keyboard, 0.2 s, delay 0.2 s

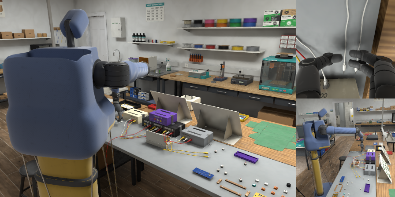R -311 854 2047, -3 100 2, -71 -3 70, 15, tips 0 -20 158, 15 18 160, -15 18 160. Base. Camera 890, 0 30 95, 100 1 0

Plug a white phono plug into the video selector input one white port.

> d8 f13 w9 j1
